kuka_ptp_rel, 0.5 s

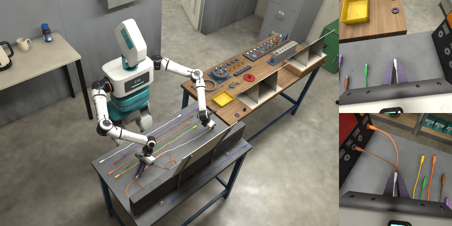R joints 85 28 -109 79 -114 88 -46, 548 -293 20, 11 -49 -86, -98 -21 0, 11. L joints 85 34 -110 69 -110 86 -48, 553 387 18, 0 50 -87, 100 1 1, 10. Torso joints 383. Base. Camera 1400 -822 1716, -50 45 -74, 63 77 4

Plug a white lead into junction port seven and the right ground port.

R: PTP_REL {A1 4.21, A2 3.26, A3 0.38, A4 7.27, A5 -0.33, A6 0.69, A7 -4.82}
R: GRIP(0.0)
L: PTP_REL {A1 4.38, A2 2.92, A3 0.27, A4 9.82, A5 -1.34, A6 1.30, A7 -2.51}
L: GRIP(0.3)
